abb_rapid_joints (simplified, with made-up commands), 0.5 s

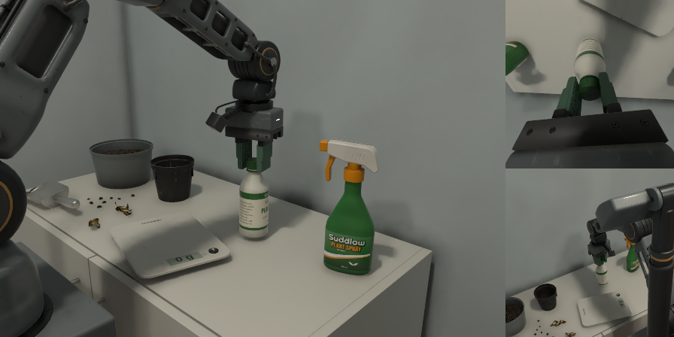R joints -1 28 93 0 59 166, 546 3 154, 0 -1 -100, -25 97 -1, 29. Torso joints 517. Camera -62 -572 412, 69 66 -31, 69 -72 0
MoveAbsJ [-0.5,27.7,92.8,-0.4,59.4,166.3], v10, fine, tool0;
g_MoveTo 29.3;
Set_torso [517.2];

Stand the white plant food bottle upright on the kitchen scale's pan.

MoveAbsJ [-5.6,15.0,103.7,-0.3,61.0,155.6], v200, fine, tool0;
g_MoveTo 0.1;
Set_torso [518.3];
